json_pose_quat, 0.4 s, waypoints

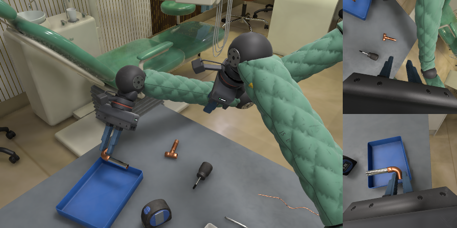R 1033 -133 82, 47 49 -74, 78 -62 9, 14. L 740 -97 218, 19 -47 -86, -51 -80 32, 36. Camera 968 491 663, -16 -77 -61, -98 22 -2
{"right": {"position": [1.033, -0.133, 0.082], "rotation": [0.119, -0.831, -0.422, -0.343], "gripper": 0.014}, "left": {"position": [0.740, -0.097, 0.218], "rotation": [0.212, 0.936, -0.237, 0.154], "gripper": 0.036}}

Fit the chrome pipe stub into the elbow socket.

{"right": {"position": [1.071, -0.078, 0.069], "rotation": [0.101, -0.864, -0.394, -0.298], "gripper": 0.000}, "left": {"position": [0.725, -0.087, 0.223], "rotation": [0.212, 0.936, -0.237, 0.148]}}
